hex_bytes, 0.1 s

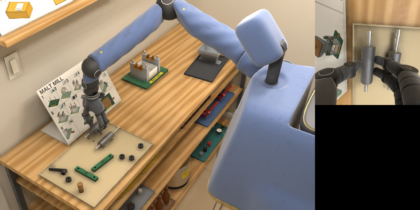R -293 1234 1371, -1 100 1, 84 1 -55, 25, tips 0 -24 176, 15 23 178, -15 23 177. Base. Camera 1297, 0 63 78, 100 -1 0

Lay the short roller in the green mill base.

91B7C8756800800800EE9800800800800800800800800800800800800
